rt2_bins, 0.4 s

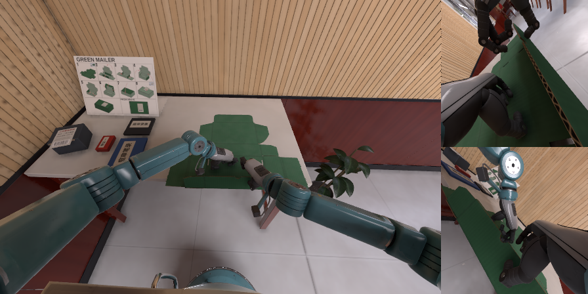R 466 -76 839, 34 16 -93, 83 41 38, 27, tips 18 17 107, 16 75 108, 6 44 74. L 539 10 777, 10 3 -99, -31 95 -1, 22, tips 15 -21 105, 17 -72 106, 6 -43 72. Base. Head 3 49. Camera 145 4 1358, 66 3 -75, 5 -100 0

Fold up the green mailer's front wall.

0 156 126 112 128 128 128 191 128 129 127 128 128 128 128 128 128 128 128 128 128 128 128 189 128 128 128 128 128 128 128 128 128 128 128 128 128 128
